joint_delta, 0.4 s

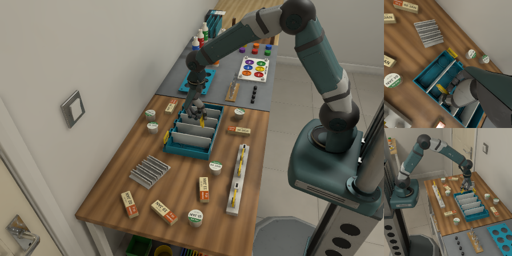R joints -5 28 102 51 -9, 510 50 141, -59 -15 -80, 77 19 -61, 0, tips 17 45 122, 18 59 108, 6 44 74. Torso joints 667. Base. Camera 107 856 866, 37 -66 -65, -87 -49 -1

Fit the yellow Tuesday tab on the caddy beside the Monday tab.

R490648246601515500t502507497i500498500m500500501 B500500500
